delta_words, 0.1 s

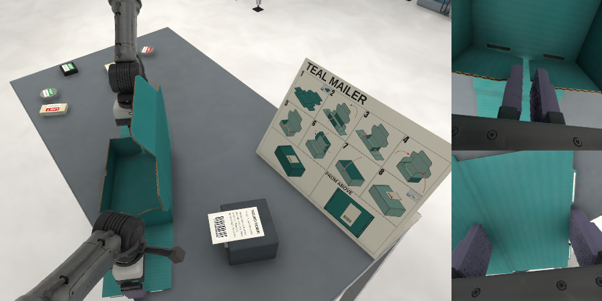R -197 737 324, 0 100 3, 13 3 -99, 88. L -244 673 688, 2 99 -15, -99 0 -13, 13. Base. Camera 751, 0 73 68, 100 0 0

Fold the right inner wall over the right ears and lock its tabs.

R left 1 down 6 away 1 tipnear 2 close 5 L left 1 down 4 away 1 tipaway 0 open 2 B500500500
